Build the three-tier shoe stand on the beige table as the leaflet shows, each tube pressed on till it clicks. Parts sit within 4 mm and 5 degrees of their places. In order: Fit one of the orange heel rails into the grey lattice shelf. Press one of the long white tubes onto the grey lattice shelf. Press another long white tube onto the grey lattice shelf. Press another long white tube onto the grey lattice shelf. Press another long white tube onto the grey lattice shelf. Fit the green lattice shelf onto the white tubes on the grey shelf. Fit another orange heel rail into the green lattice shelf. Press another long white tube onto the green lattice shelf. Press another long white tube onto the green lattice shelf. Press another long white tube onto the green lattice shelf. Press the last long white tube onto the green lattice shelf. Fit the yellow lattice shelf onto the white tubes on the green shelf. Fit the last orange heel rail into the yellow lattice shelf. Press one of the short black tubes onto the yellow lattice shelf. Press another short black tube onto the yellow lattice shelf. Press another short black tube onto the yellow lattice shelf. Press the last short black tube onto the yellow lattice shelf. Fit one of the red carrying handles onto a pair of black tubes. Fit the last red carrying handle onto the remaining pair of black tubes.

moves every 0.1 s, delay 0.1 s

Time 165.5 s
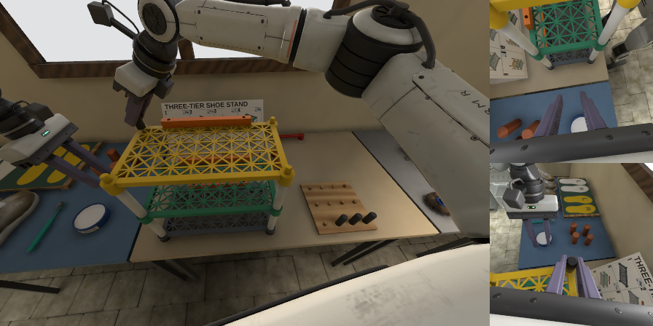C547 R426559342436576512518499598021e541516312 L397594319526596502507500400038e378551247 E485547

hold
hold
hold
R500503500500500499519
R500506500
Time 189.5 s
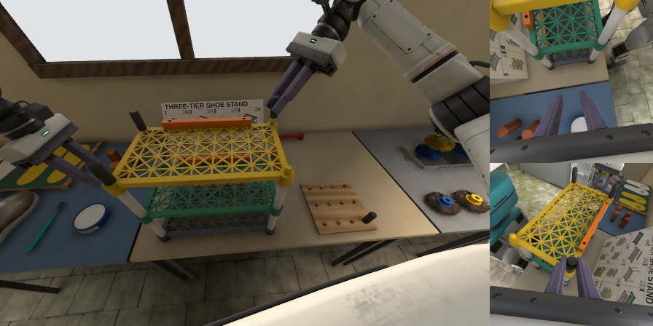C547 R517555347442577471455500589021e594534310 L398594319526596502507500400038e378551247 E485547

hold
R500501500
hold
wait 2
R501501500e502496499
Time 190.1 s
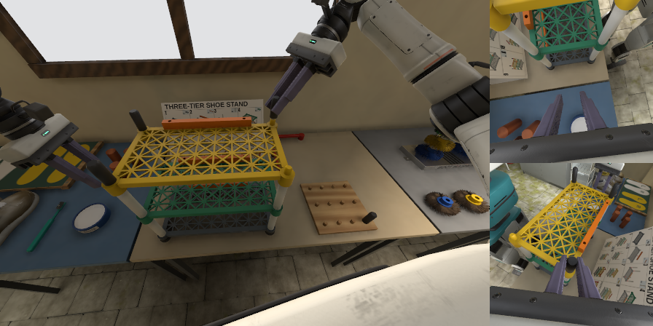C547 R516555347442577471455500589021e594534310 L398594319526596502507500400038e378551247 E485547

R501503500
R500507500
R499512500
R500517500
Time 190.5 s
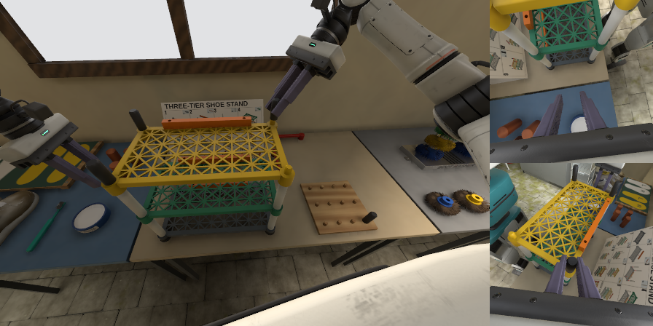C547 R516557347442576471455500589021e594534310 L397594319526596502507500400038e378551247 E485547

R501520500
R501518500
R501520500
R501521501
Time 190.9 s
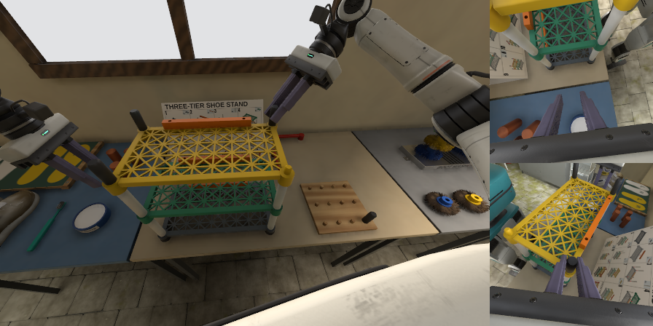C546 R516561348441575471455499589021e596537310 L398594320526596502507500400038e378551247 E485547

R501518501
R502507501
R502496501
R501493500
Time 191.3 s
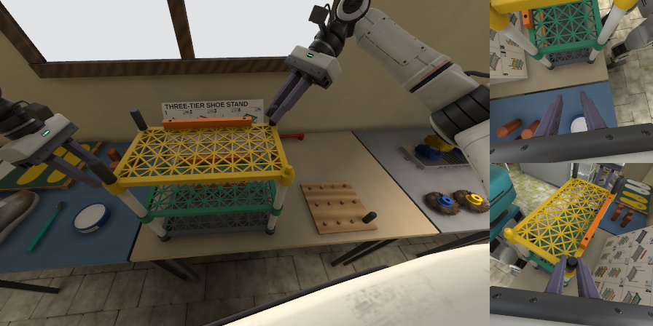C547 R516561347442576471455500589021e595536309 L398594319526596502507500400038e378551247 E485547

hold
hold
R502498501
hold
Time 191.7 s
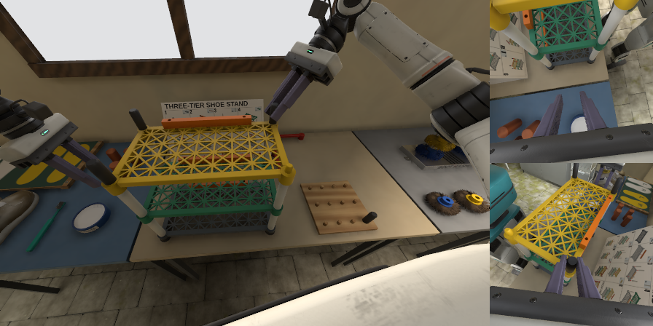C547 R516559347443577471455500589021e595536309 L398594319526596502507500400038e378551247 E485547

hold
R502502500500500500519
R502505500
hold
hold
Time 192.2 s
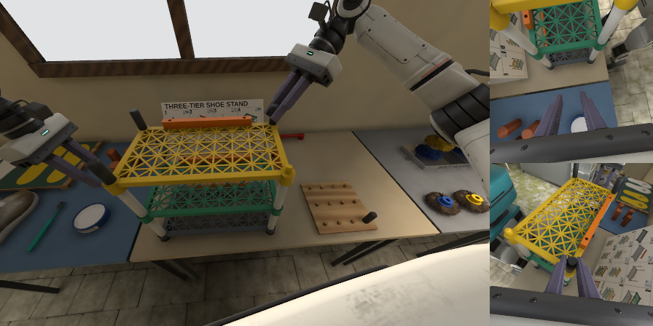C547 R516561347442576471455500589021e595537309 L398594319526596502507500400038e378551247 E485547

hold
hold
R499500500
hold
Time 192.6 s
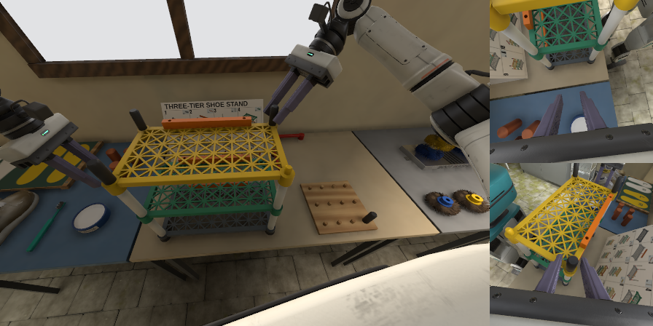C547 R517561347443576471455500589040e595537309 L398594319526596502507500400038e378551247 E485547

hold
hold
R500485500
R500470500
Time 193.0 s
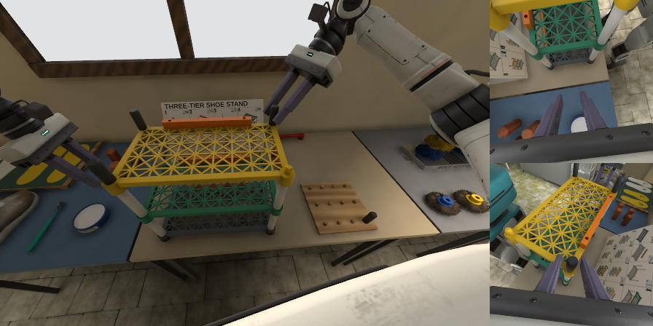C547 R517560347443577471455500589040e595536309 L398594319526596502507500400038e378551247 E485547

R501459499e492476503
R504456498
R517469492500498500500
R531490486500497500500
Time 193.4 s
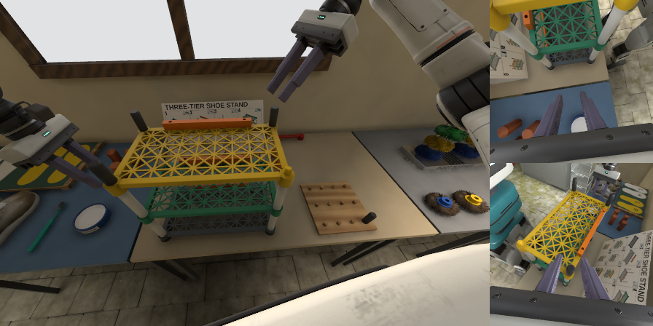C547 R520543346443577470454500589040e593528310 L398595319526596502507500400038e378552247 E485547

R538512484500497500500
R538527484500496500500
R536534484499496500500
R535536484499497500500
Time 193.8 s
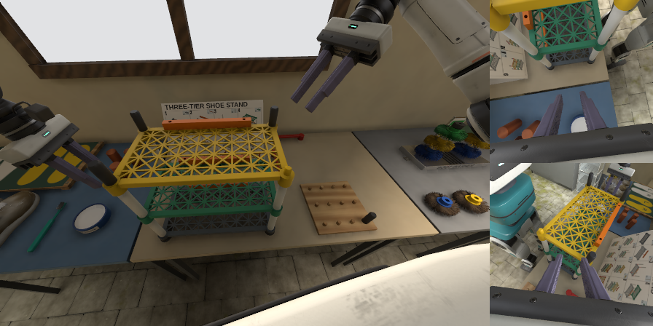C547 R534550340444577468450500587040e603532305 L397595319526596502507500400038e378552246 E485547

R535536484500497500500
R535535485500496500500
R535536485499496500500
R535536485499497499500
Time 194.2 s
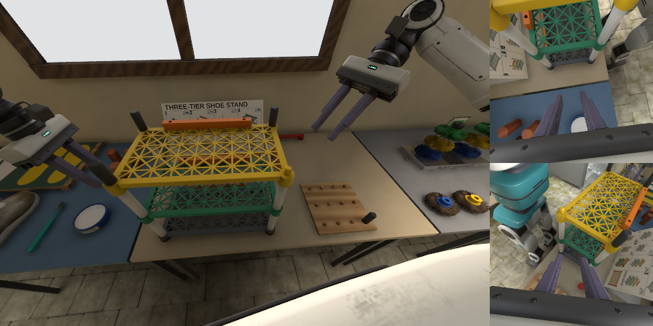C547 R552568332446576465445500584040e618540291 L398595319526596502507500400038e378552246 E485547

R535535485500497499500
R535535484500497500500
R535536484500497500500
R535536485500496499500
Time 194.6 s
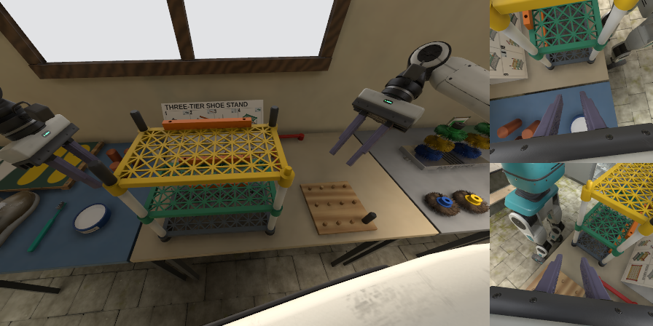C547 R566582326447576463442500582040e625542283 L398595319526596502507500400038e378552246 E485547

R534535485500496499500
R534536485500497500500
R535536485500497500500
R536535485500497499500
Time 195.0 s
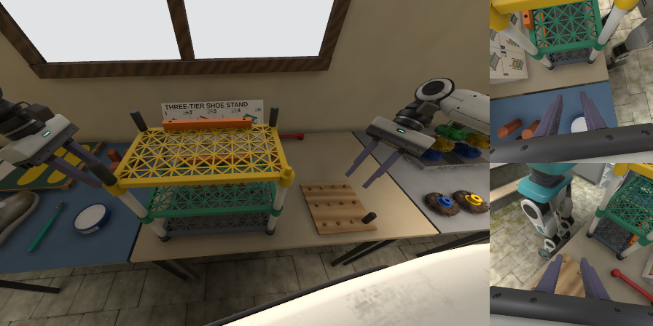C547 R583600319449576459438500578040e630541272 L398595319526596502507500400038e378552246 E485547

R535535485500497499500
R533535485501497499500
R532535486501497499500
R529534488500497500500
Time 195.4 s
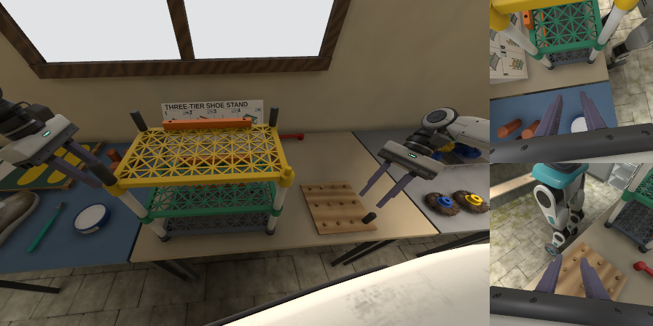C547 R598615312451576458434500575040e632541269 L398595319526596502507500400038e378552246 E485547

R521529491
R514523494500498499500
R507513497
R502504499
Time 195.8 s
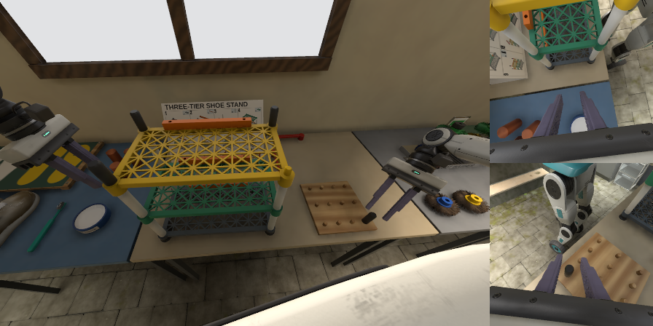C547 R605625309452576456432500573040e631543270 L397595319526596502507500400038e378552246 E485547

hold
hold
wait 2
R499499501
hold
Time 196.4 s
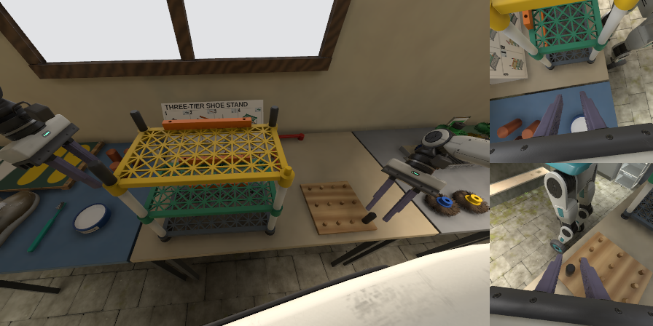C547 R605626309453576456432500573040e631544270 L398595319526596502507500400038e378552246 E485547

hold
hold
R500513501
R500525501
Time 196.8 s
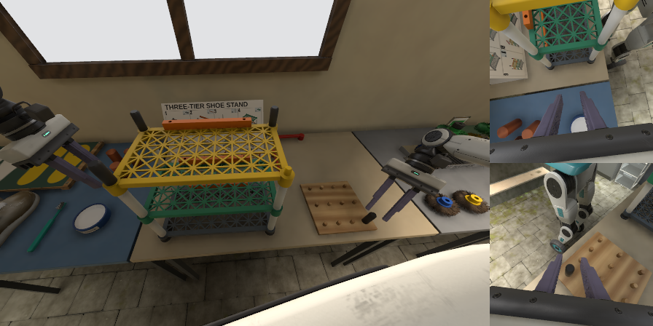C547 R605627310453577456432500573040e631545271 L398595319526596502507500400038e378552247 E485547

R500528500500501500500
R500525500501501500500
R500515500
hold
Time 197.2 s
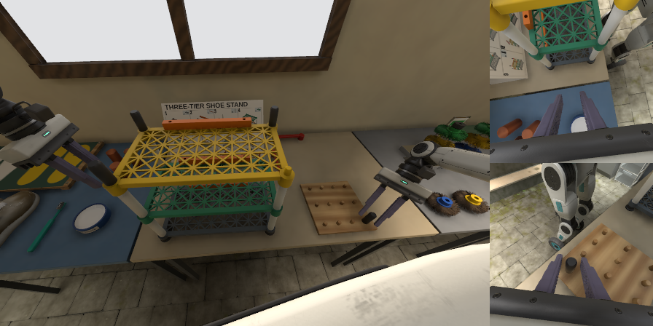C547 R605638310452576457433500574040e629549274 L398595319526596502507500400038e378552246 E485547

hold
hold
R500500500500500500460
hold
hold
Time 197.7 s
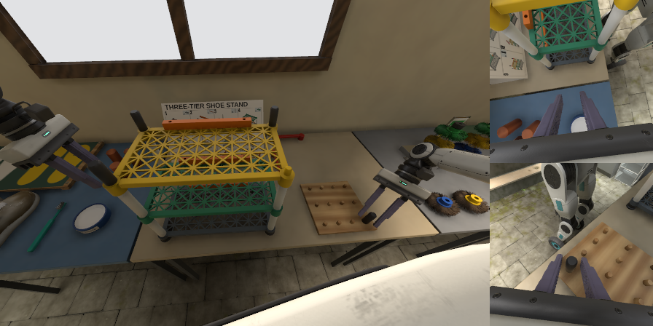C547 R605638310452577457433500574039e629549274 L398595319526596502507500400038e378552246 E485547

hold
hold
hold
R500492500
R499479500
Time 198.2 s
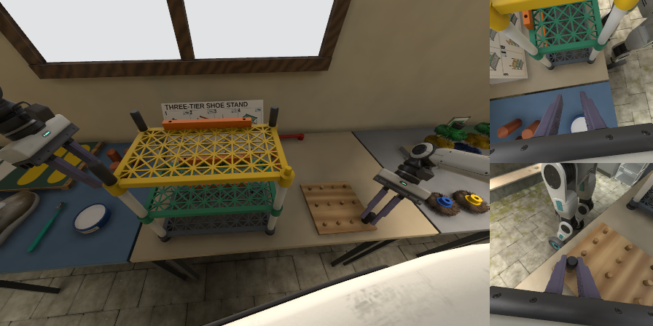C547 R605637310452577457433500574021e629549273 L398595319526596502507500400038e378552246 E485547

R493467499
R483460498500501500500
R475457498
R469458498499501501500
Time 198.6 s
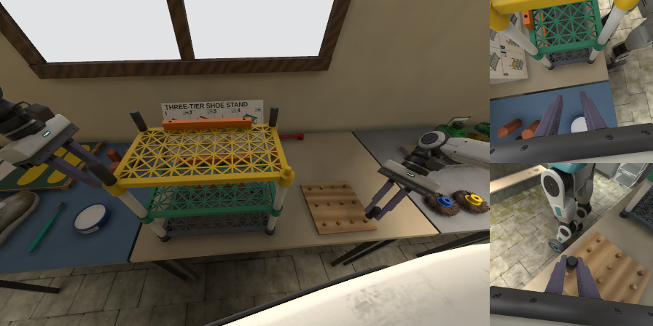C547 R601625309453577458433500574021e632542269 L397595319526596502507500400038e378552246 E485547

R466461498499502501500
R465463497500502501500
R464464497500502501500
R463464497499502501500
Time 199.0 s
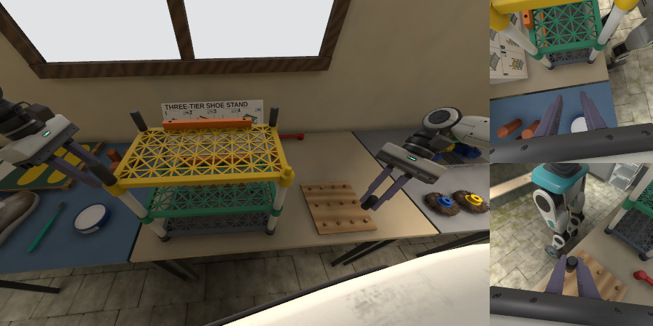C547 R585605308452577459435500576021e634536264 L398595319526596502507500400038e378552247 E485547

R462465497499502501500
R462465498500502501500
R462465498500502501500
R462466497499502501500
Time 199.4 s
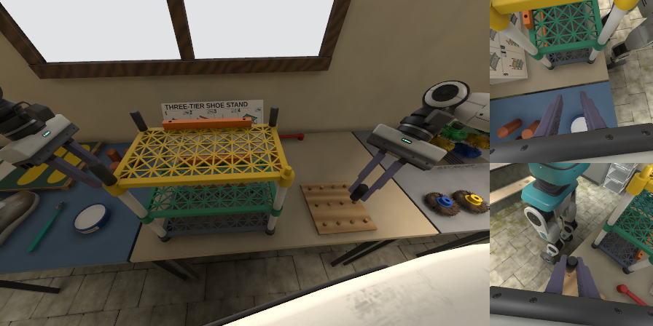C547 R568589307450577460437500578021e633536266 L398595319526597502507500400038e378552247 E485547

R461466497499502501500
R462465497500502501500
R462465497500502501500
R462466498499502501500e487505527
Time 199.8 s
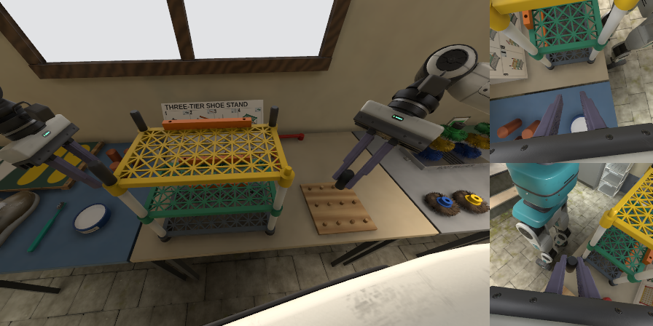C547 R551574305449577462439499580021e630540274 L398595319526597502507500400038e378552247 E485547

R462467498499502500500e484501530
R462468498500503500500e482500530
R461470497
R461473497500502501500
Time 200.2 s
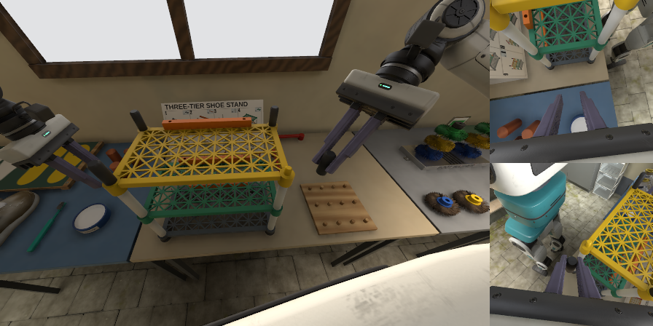C547 R537560304448577463442500581021e623540285 L398594319526597502507500400038e378551247 E485547

R466484498499502501500
R475500498499502501500
R485507499
R494504499
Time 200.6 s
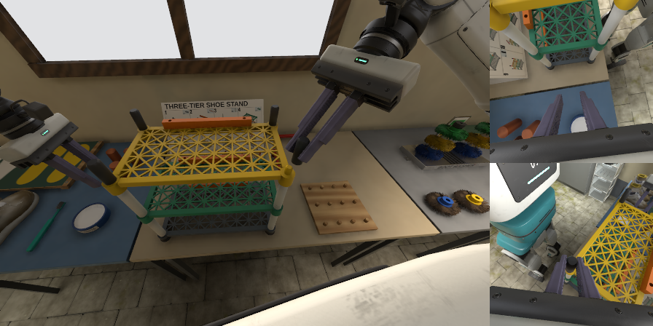C547 R521554302447577464444500583021e614540296 L398594319526597502507500400038e378551247 E485547

R499501500
hold
hold
R500502501
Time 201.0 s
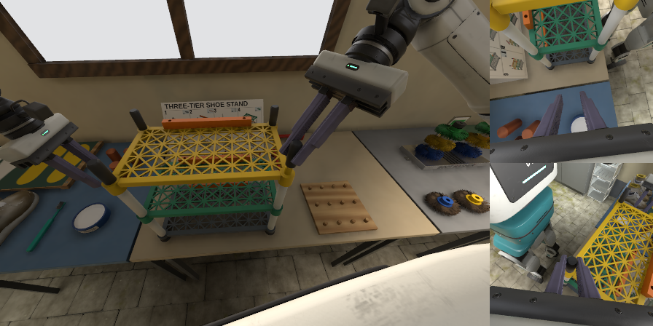C547 R520555302447576464444500583021e614540296 L398594319526596502507500400038e378551247 E485547

R499505501
R499509500
R500513500
R500516500
